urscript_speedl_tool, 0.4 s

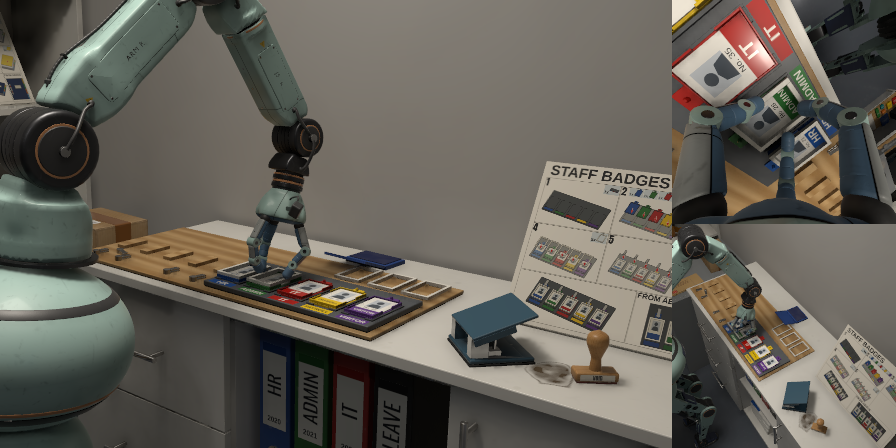R -115 423 1426, -19 95 -24, -97 -13 22, 47, tips 0 -34 146, 22 13 144, -27 22 146. Base. Camera 477, 0 23 97, 100 -2 0

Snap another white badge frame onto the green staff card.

speedl(in_tool([-0.004, -0.002, 0.036, 0.20, -0.40, -0.01]), a=5)
rq_move(198)
set_thumb([0.000, 0.000, 0.000])
set_index([0.000, 0.000, 0.000])
set_middle([0.000, 0.000, 0.000])
set_base([0.000, 0.000, 0.000])
